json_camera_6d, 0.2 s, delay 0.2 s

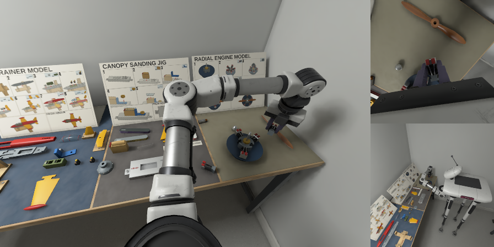R 361 20 575, 7 60 79, 81 43 -39, 24. Base. Head -11 43. Camera 498, 0 -73 -68
{"arm": {"position": [0.361, 0.020, 0.575], "rotation": [0.577, -0.672, 0.464, 0.814, 0.428, -0.393], "gripper": 0.024}, "base": [0.000, 0.000, 0.000], "head": [-0.200, 0.749]}

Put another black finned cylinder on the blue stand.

{"arm": {"position": [0.339, 0.029, 0.554], "rotation": [0.909, -0.365, 0.203, 0.401, 0.625, -0.670], "gripper": 0.000}, "base": [0.000, 0.000, 0.000], "head": [-0.199, 0.749]}
